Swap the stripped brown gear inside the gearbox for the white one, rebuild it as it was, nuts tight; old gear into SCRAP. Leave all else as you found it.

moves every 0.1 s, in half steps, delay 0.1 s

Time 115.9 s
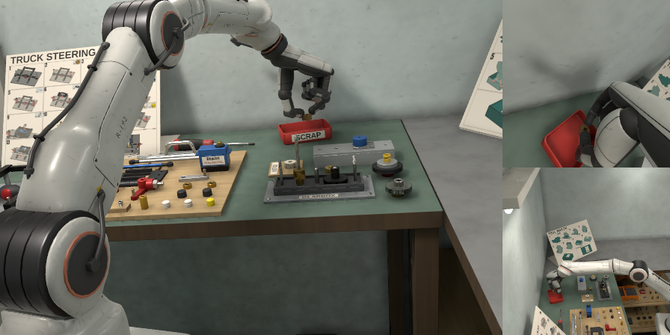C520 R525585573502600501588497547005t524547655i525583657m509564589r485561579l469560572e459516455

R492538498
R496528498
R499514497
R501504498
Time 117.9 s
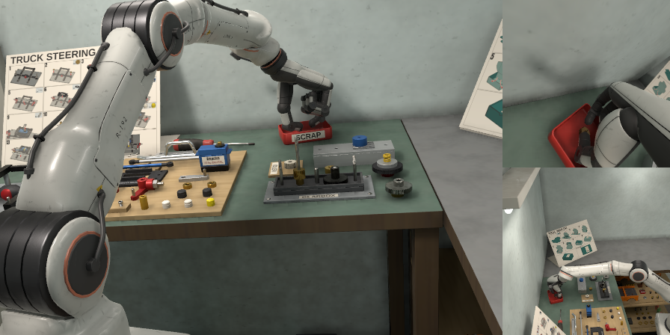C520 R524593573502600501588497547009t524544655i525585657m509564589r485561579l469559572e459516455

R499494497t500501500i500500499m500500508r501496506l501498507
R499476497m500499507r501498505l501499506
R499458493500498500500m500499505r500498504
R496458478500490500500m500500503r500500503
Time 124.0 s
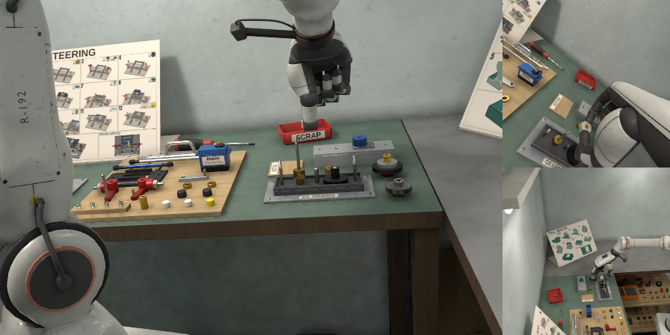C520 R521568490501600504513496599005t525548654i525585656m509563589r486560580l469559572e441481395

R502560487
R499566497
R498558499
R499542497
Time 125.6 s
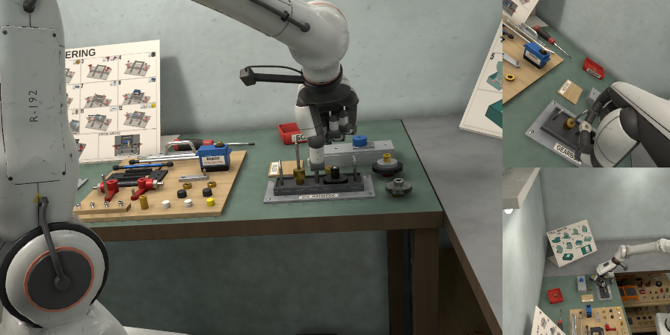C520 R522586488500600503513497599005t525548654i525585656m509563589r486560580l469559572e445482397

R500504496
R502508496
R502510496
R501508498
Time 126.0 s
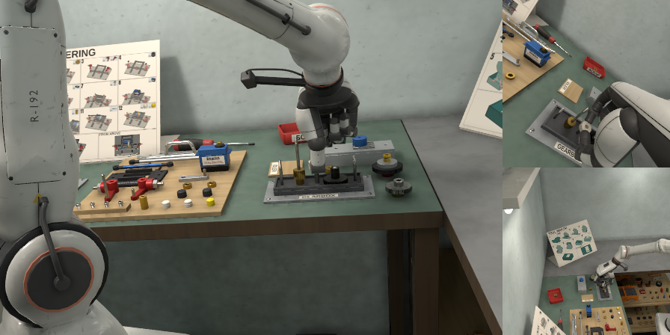C520 R522587487500600503513497599005t525548654i525585656m509563589r486560580l469559572e446482398

hold
hold
hold
R498514499
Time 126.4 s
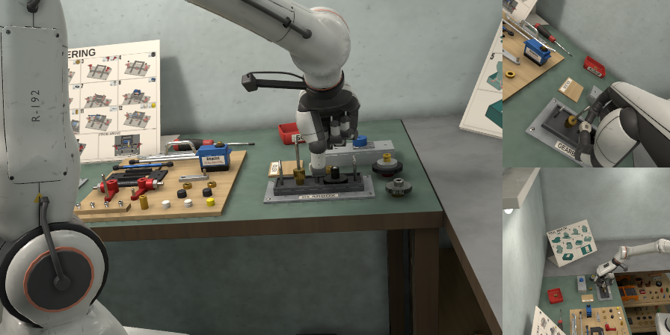C520 R522588487500600503513497599005t525548654i525585656m509563589r486560580l469559572e446482398

R498528499
R500528500
R499518497
R499508497
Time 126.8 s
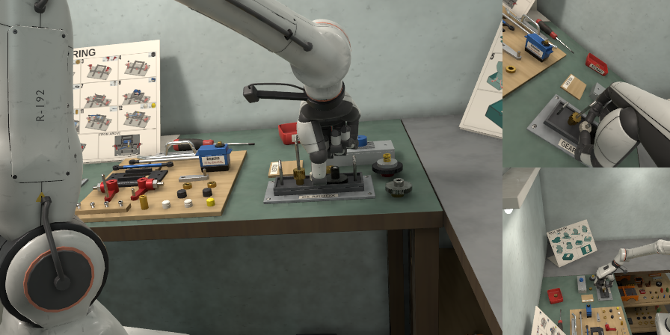C520 R522593487500600502512498599005t525548654i525585656m509563589r486560580l469559572e448482399

hold
hold
Rt500504499i501496499
Rt500500501i500499500
Rt500499500i500501500
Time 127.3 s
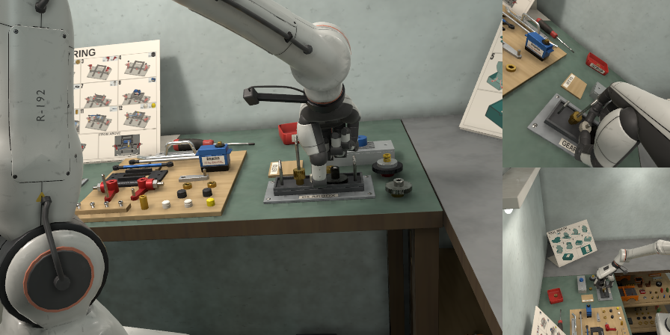C520 R522593487500600503513497599005t525548654i525585656m509563589r486560580l469559572e448482399

Rt500498500i500501499
Rt500497500i500502499
Rt500496501i500503500
Rt500494501i499504500
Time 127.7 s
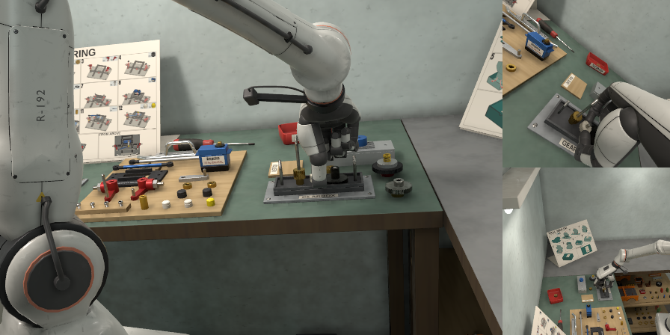C520 R522594487500600502513498599006t525547653i525587656m509563589r486560580l469559572e448482399

Rt500494501i499505500
Rt500493502i499505501
Ri499504501
R498490499
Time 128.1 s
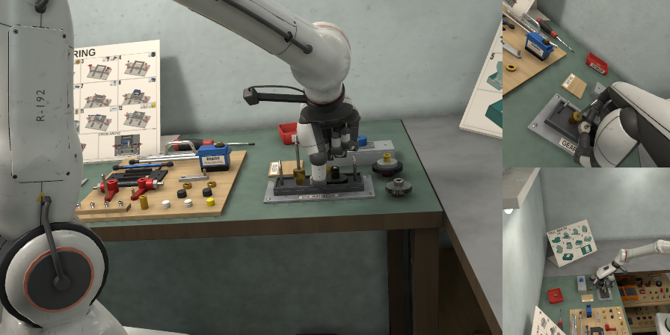C520 R522593487500600502513498599012t525543653i525591655m509563589r486560580l469559572e448482399

R498472499i500501501
R500456500t500501500i500499500m500499503r500499502l500499502
R500454500m500499508r500499505l501498505
R500464500t500502500i500499500m500499512r500499505
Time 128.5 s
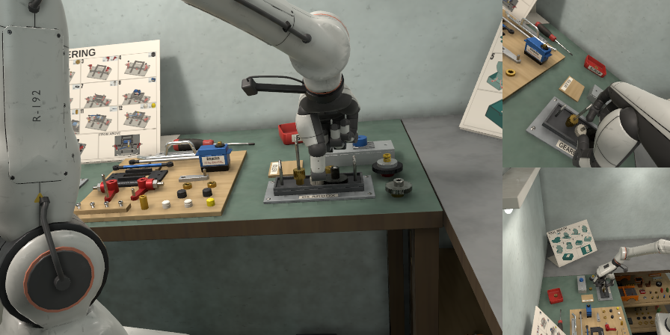C520 R522588487500600503513497599016t525540655i524592656m509563590r486560580l469559573e446482398

Rm499499510r500498509l501498507
Rm499500507l500500505
Rr500499507l500500504
Rm500501502r500500503l501500502
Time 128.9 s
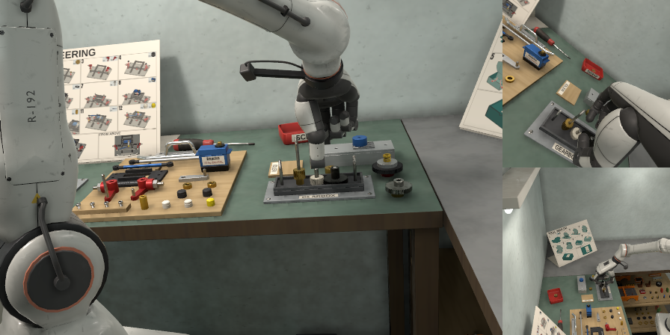C520 R522584487500600503513497599013t525541655i524592656m509561603r486557590l469556581e445482397

Rt500499501i500502503m500500502
Rt500490511i498513514m499501514
Rt499472521i502533521m498518548l500500501
Rt498454518i507546515m498561567r500500501
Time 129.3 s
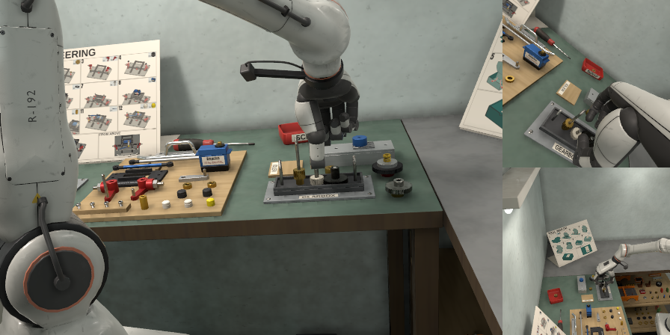C520 R522584487500600503513497599019t525538659i524597663m508561609r486557593l470556583e445482397

Rt499458507i505535504m499580551l500499502
Rt498475499i507518498m502556519
Rt498490498i505507498m503530501
Rt499496499
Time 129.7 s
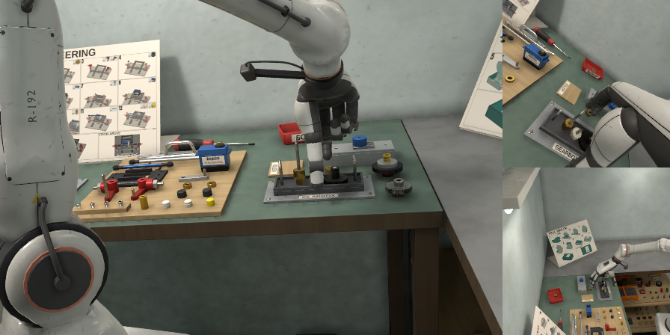C520 R522584487500600503512497599131t523488676i530645678m507637678r486557594l469555585e445482397

Ri501501500
Rt500499500
hold
hold
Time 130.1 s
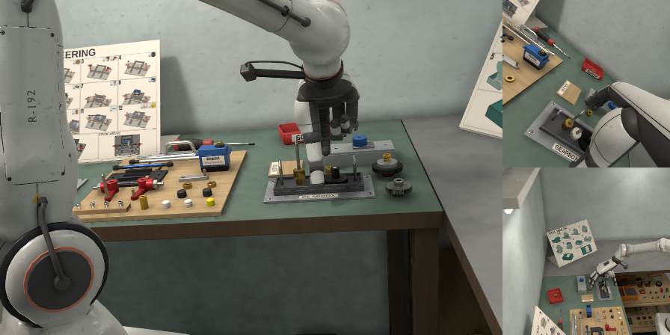C520 R522584487500600503512497599136t522485675i534649677m509649677r486557594l469555585e445482397

hold
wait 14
R507480495t500506501i500497501m500498500
R516462490t500511501i500490501m500492500
R540460480t500515501i500486501m500487501
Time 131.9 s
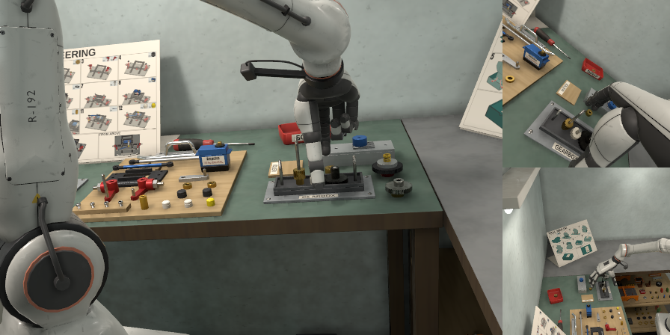C520 R522583487500600503512497599136t522486676i534648677m509649677r486557594l469555585e445482397

R562472466t500513501i500489500m500487501
R584478458t500513500i500489500m500488500
R596476452t500512500i500489500m500489500
R591478454t500511500i500489500m500488500
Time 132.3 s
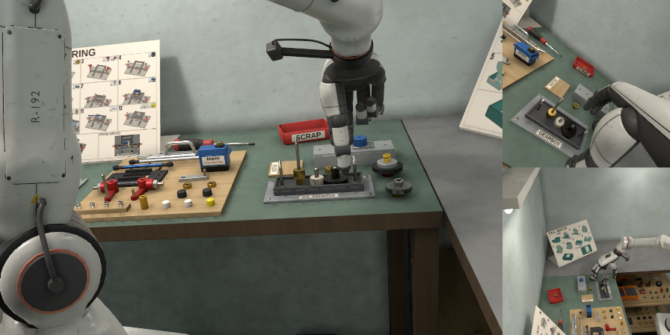C520 R535575481500600503512497599105t522505677i534631678m509632678r486557594l469555585e450483398

R582482459t500511500i500489500m500488500
R561496468498500499500t500509500i500489500m500488500
R540514478t500509500i500489500m500488500
R519534489t500509500i500488500m500488500
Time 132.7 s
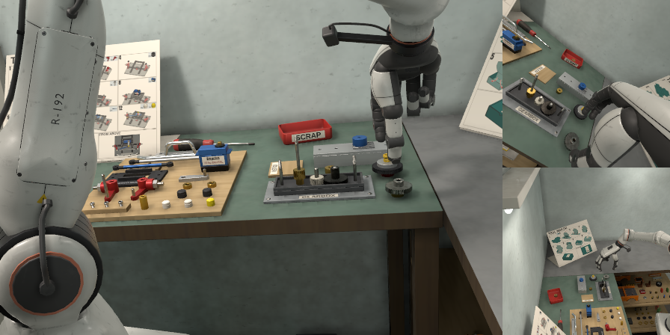C520 R553572472500600503512497599075t522519677i533615678m509616678r486557594l469555585e461486400

R506546496t500509500i500495500m500489500
R498542499t500502500i500494500m500494500
R496532498t500503500m500497500
R498514499t500501500i500498500
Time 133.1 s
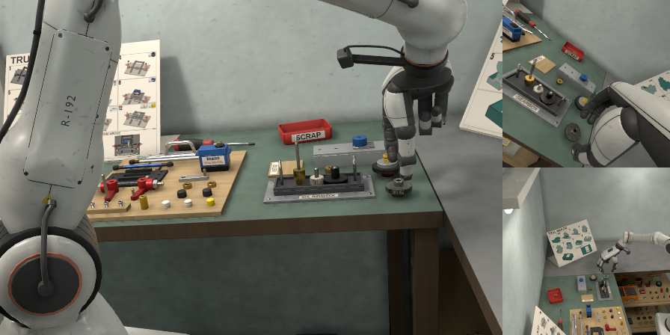C520 R556581470500600502512498599054t522528677i534605678m509602678r486557594l469555585e465487401

Rt500507499i500497499m500496499r500500498l501501498
Rt500501500i500499500m500499500r499500500l501500500
Rt500501500m500501500
R497500501i500501500r500500501l500500501
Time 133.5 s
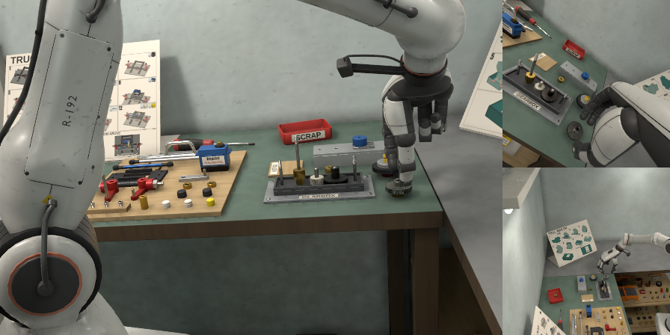C520 R556583470500600502512498599046t522532676i533601678m509600678r486557593l470556584e465487401

R493508510
R489518517
R491524513
R495524504
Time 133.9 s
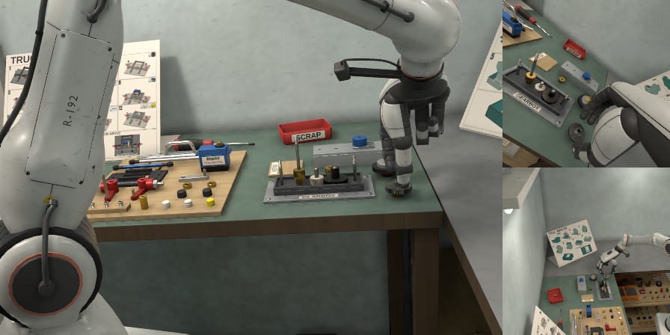C520 R555585472500600502512498599048t522531677i534602678m509602678r486557594l470555585e466488401

R498522499
R496520498
R498512499
hold
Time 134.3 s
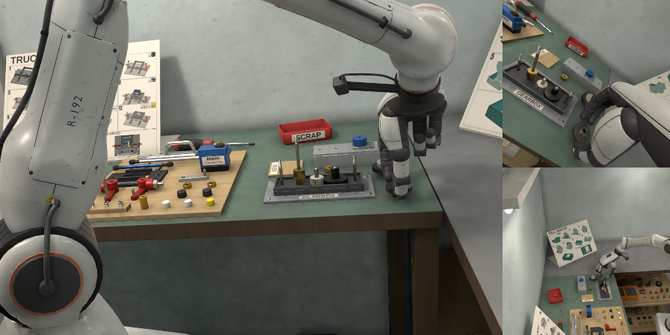C520 R555591473500600502512498599048t522531677i534602678m509602678r486557594l470555585e467488402

hold
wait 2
Rt500503500i500498500m500497500
Rt500505500i500496500m500495500
Rt500505500i500496500m500495500
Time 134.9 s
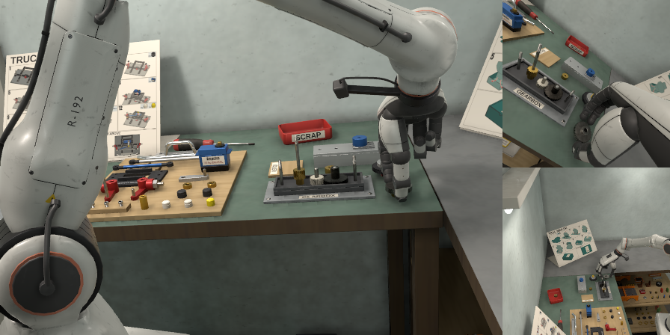C520 R555591473500600502512498599048t522532677i534602678m509601678r486557594l470555585e467488402

Rt500505500i500496500m500495500
Rt500499500i500496500m500495500
Ri500496500m500499500
Ri500495500
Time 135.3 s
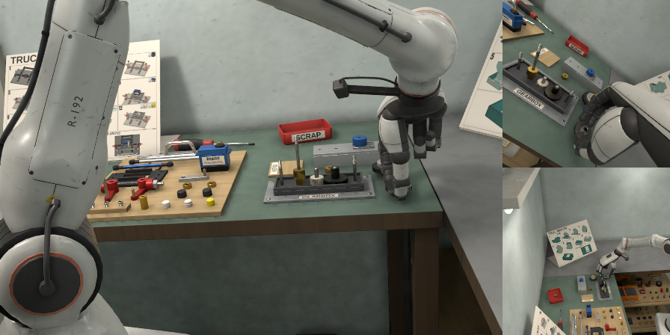C520 R555591473500600502512498599037t522536677i534596678m509595678r486557594l470555585e467488402

Ri500495500
Rt500503500i500500499m500498500
Rt500508499i500499499m500496499r500500498l500500498
Rt500509498r500500496l501500496
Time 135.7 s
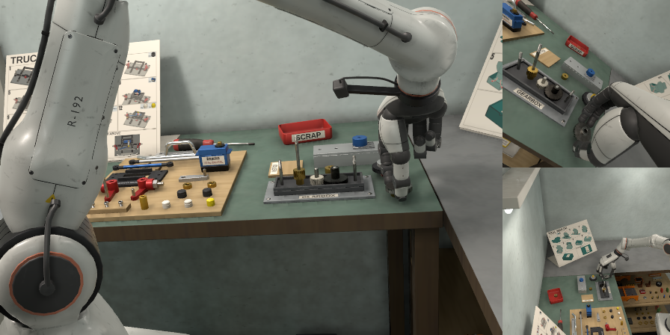C520 R555591473500600502512498599037t521534677i534592678m509594678r486557594l470555585e467488402

Ri499497499r500500496l501501496
Rt501508498i499495499m500496498r500500496l501501496
Rt501509498m500495498r500500496l501501496
Rr500501496
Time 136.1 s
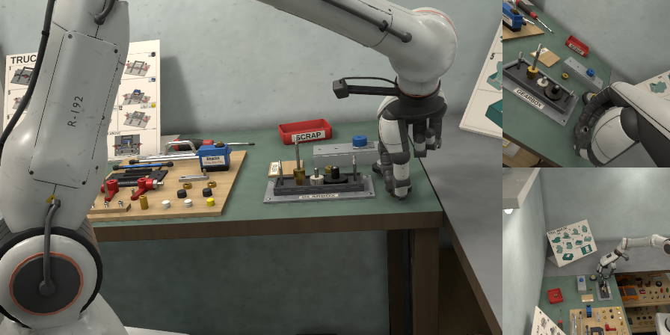C520 R555591473500600502512498599035t522537676i534593678m509593678r486557589l470556580e467488402

R498496499r500501496l500501497
R498486499r500501496l500501497
R498472499
R498456499r499501497l500501497
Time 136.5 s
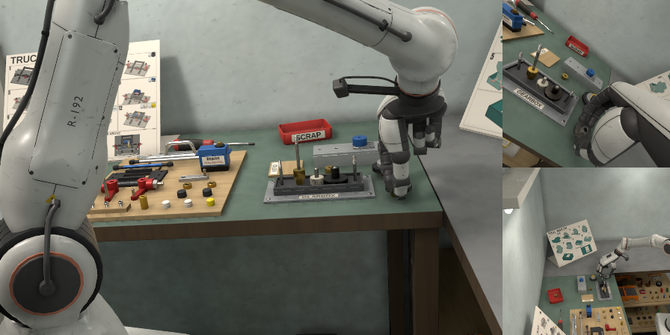C520 R555590473500600502512498599034t522537676i534593678m509593678r486558584l470558575e467488402

R497448501
R492442503t501511498i499494499m500495498r499502498l500501498
R484446505t501512497m500494498r500502498
R461464514t501514497i499493498m499493498
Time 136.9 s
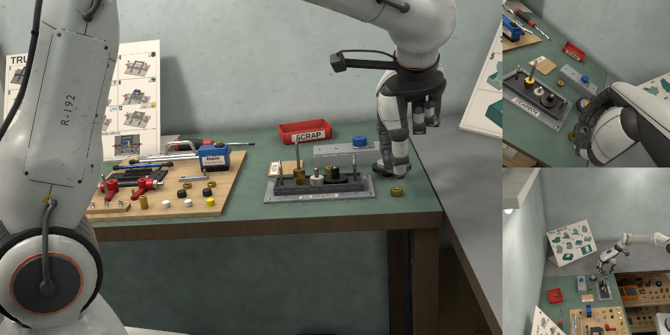C520 R554580473501600503512497599034t522537676i534593678m509593678r486559581l469559573e463487401

R436482524r500502499
R413492534
R399494540m500494498
R399496540
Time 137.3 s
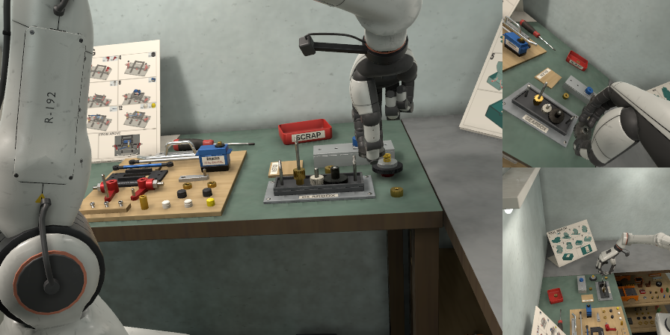C520 R544575477501600502512498599034t522537676i534592678m508592678r486561579l469559572e453483399

R409500537
R433512526
R458522517
R481528506
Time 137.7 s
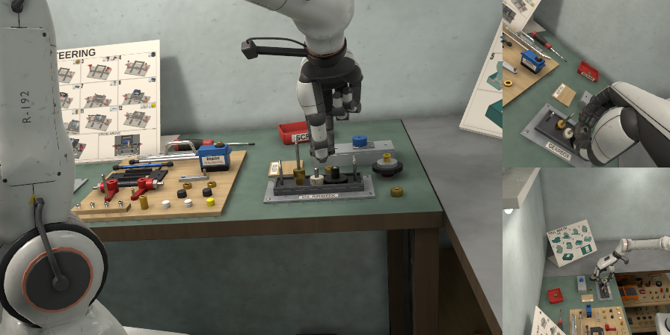C520 R522576486501600502512498599034t522537676i534592678m508593678r486561579l469559572e442481395

R495526502
hold
R501502498
hold
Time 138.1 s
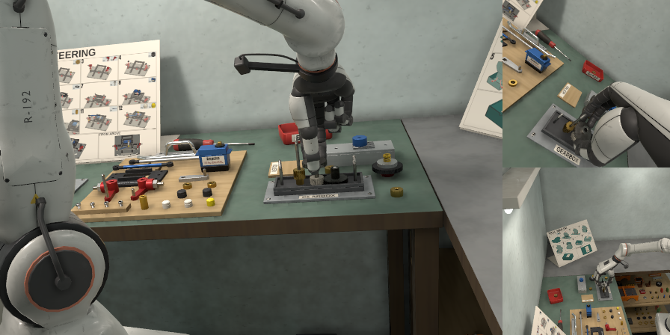C520 R520581487500600502512498599034t522537676i534592678m508593678r486561579l469559572e443481396

hold
R500502500
R503508499
R503510499
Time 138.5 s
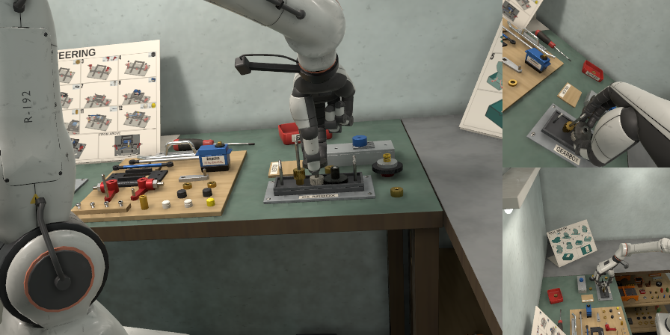C520 R520581487500600502512498599034t522537676i534592678m508593678r486561579l469559572e443481396

R501508498
R500504500
hold
hold
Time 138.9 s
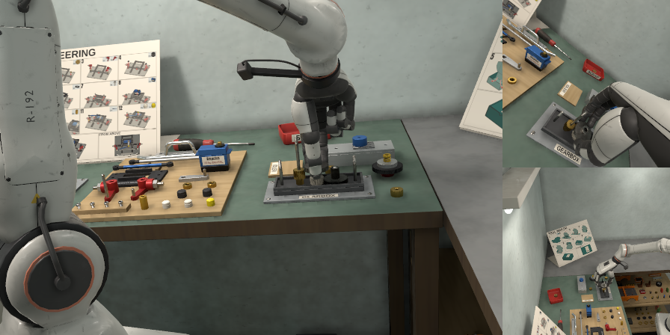C520 R521583487500600502512498599034t522537676i534593678m508593678r486561579l469559572e444482396

hold
R498504499
R498512499
R499516497
R499512497
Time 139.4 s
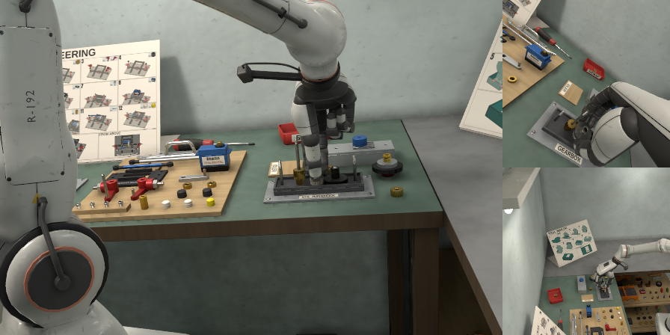C520 R521585487500600502512498599034t522537676i534593678m508593678r486561579l469559572e444482397

R498506499
hold
hold
Rt500513497
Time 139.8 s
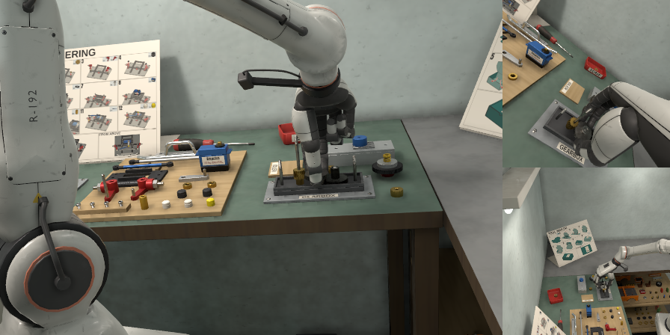C520 R520587487500600502512498599034t522537676i534593678m508593678r486561579l469559572e445482397

Rt500510498i499495499m500495498
Rt500503500i500498500m500498500
R500496500t500499500i500501500m500501500
Rt500499500i500501500m500501500
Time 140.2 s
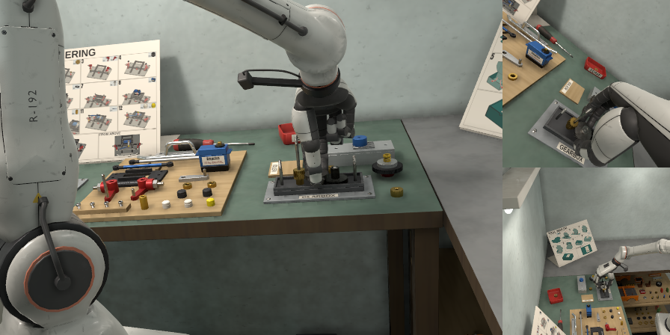C520 R521587487500600502512498599035t521536677i534593678m508593678r486561579l469559572e445482397

Rt500499500i500502500m500502500
Rt500498500i500502500m500502500
R499498497t500495500i500506500m500507500r500499502l500499502
Rt500490500i500511500m500512500r500500505
R498494499t500487500i500515500m500515500r500499506l501497507
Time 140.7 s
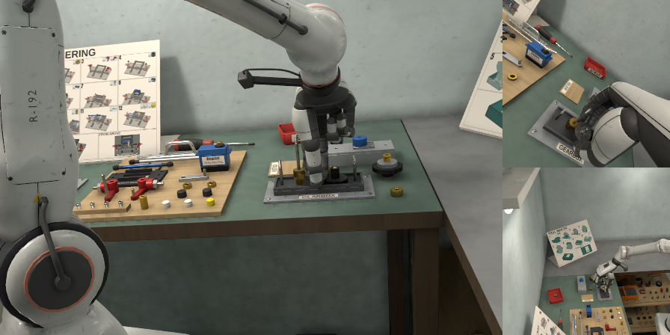C520 R521587487500600502512498599043t521533677i534597678m509597678r486561580l469559573e445482397

R500478500t500491500r500499504l501498505
R502460501r500496506l501497505
R506456510r500497505l501498504
R511462523r500498505
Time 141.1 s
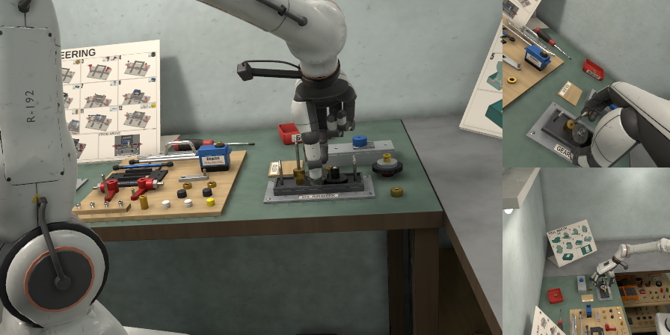C520 R521582488500600502512498599069t521521677i534612678m509612678r486559587l469555579e444481396

R522482545l501500502
R533500566r500500503l500501502
R544512585
R548514594l500501502
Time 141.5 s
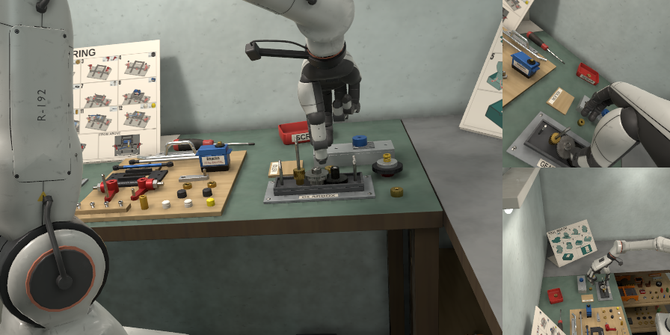C520 R525578497500600502512498599070t521521677i534612678m509612678r486557593l470554583e449483401

R546514591
R541512582
R531508563
R521504542
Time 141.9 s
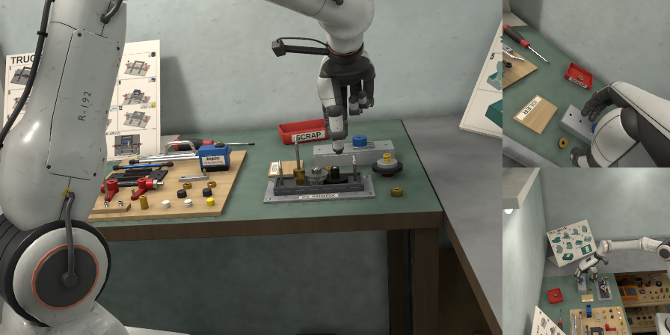C520 R535581517499600501512499599070t521521677i534612678m509612678r486557594l470555585e463490416

R511500519
R503498504
hold
hold
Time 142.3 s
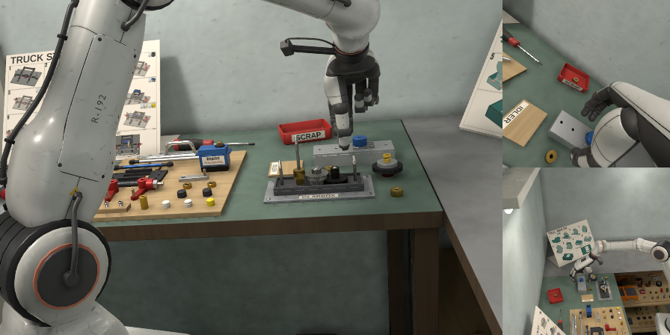C520 R539582522500600502512498599070t521521677i534612678m509612678r486557594l470555585e466493419

R495510504503500499500
R492524507503498499500
R491530504
R495528502
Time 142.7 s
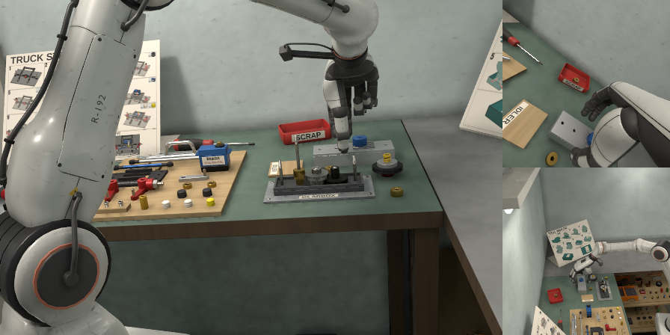C520 R538584524500600503512497599070t521521677i534612678m509612678r486557594l470555585e467493420

R498522499
R499518497
R499510497
hold
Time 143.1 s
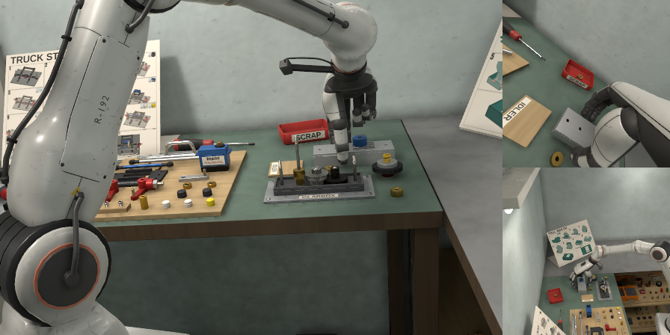C520 R537590524500600503511497599070t521521677i534612678m509612678r486557594l470555585e468494421

hold
Rt500503500i500497500m500497500
Rt500505500i500495500m500495500
Rt500505500i500495500m500495500
Rt500504500i500495500m500495500
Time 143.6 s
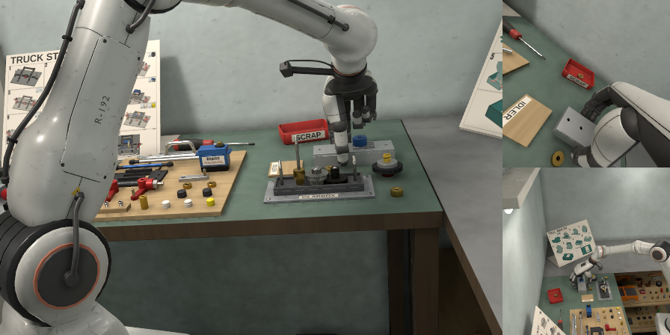C520 R537591524500600503511497599064t521523677i534609678m509609678r486557594l470555585e468494421

Rt500504500i500495500m500495500
Rt500499500i500495500m500495500
Ri500495500m500495500
Rt500507499i500498500m500497499l501500499
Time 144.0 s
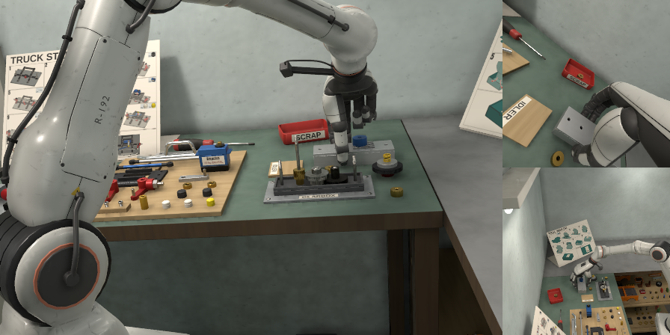C520 R538591524500600503511497599056t521526677i534603678m508603678r486557594l470555585e468494421

Rt502523496i499493498m500493497r500501496l501501497
Rt503535492i498488497m500488495r500500496l501500496
Rt503536491i498484496m500485495r500500496l501500496
Ri498482496m500483495r500500496l501501496
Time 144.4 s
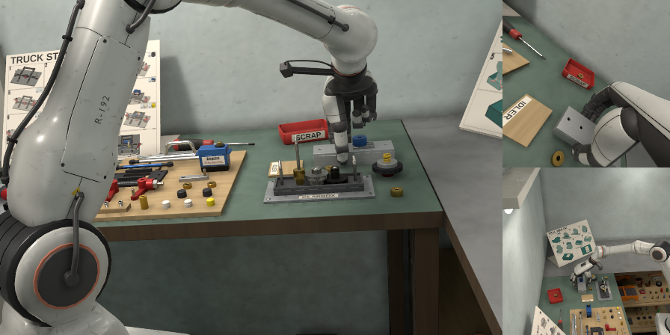C520 R537591524500600503511497599052t522528676i534602678m509602678r486557591l470556583e468494421

Rr500500496
Rr500501496l500501497
Rt502535491r499501496l500501497
hold
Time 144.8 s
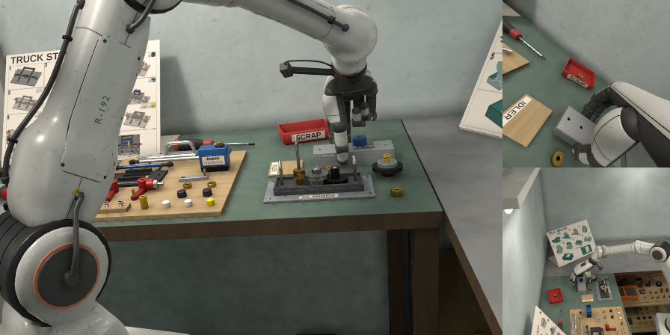C520 R537591524500600503511497599051t522529676i534602678m509602678r486557586l470557577e468494421

Rr499501496l500501497
hold
Rt503535491r500502497l500501498
R497496496
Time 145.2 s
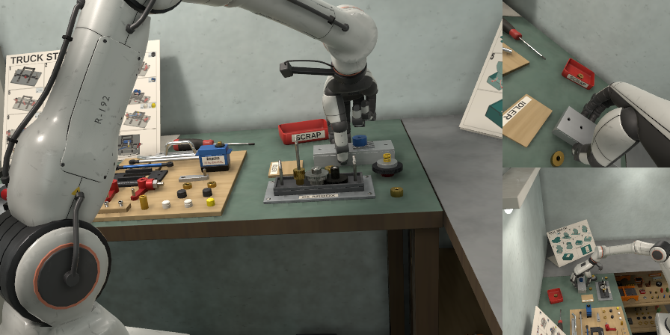C520 R537591524500600503511497599051t521529676i534602678m509602678r486558581l469558574e468494421

hold
Rr499502499l500500499
R500496500
R500490500
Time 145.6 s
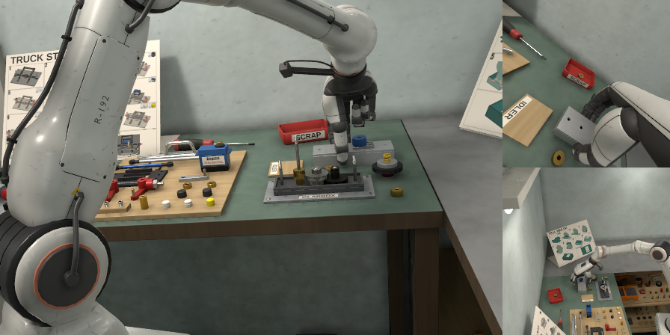C520 R537591524500600503511497599051t521529676i534602678m509602678r486561579l469559572e467494421

R498478499
R494460490
R485446477
R474436458
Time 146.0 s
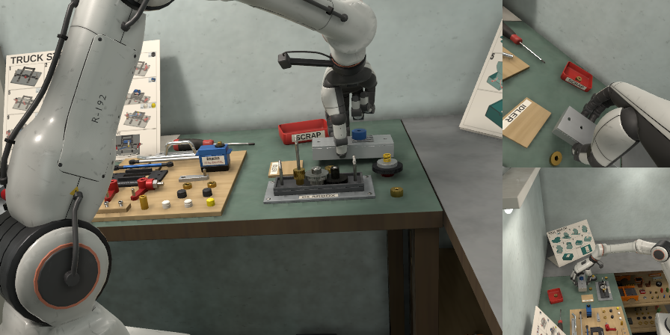C520 R537585523500600503511497599051t521529676i534602678m509602678r485561579l468559572e466493420

R461432440
R454434427
R452434422
R452432422497502501500
